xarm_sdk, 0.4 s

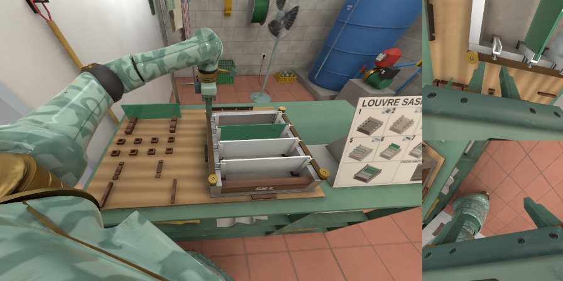R 402 -363 1058, -1 -1 -100, -1 -100 1, 110. L 573 286 909, 1 0 -100, -82 -57 -1, 28. Base. Head 32 49. Camera 190 41 1242, 56 34 -75, 52 -85 0
right.set_servo_cartesian([401.7, -363.4, 1057.9, 179.7, 0.4, -0.4])
right.set_gripper_position(850)
left.set_servo_cartesian([572.5, 286.1, 908.7, -179.7, -0.5, -55.1])
left.set_gripper_position(215)
base.move(0.0, 0.0, 0.0)
head.move(31.5, 48.8)

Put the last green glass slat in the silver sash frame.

right.set_servo_cartesian([401.6, -363.7, 1058.1, 179.6, 0.4, -0.4])
left.set_servo_cartesian([550.7, 405.7, 899.4, -179.8, -0.1, -55.0])
base.move(0.0, 0.2, 0.0)
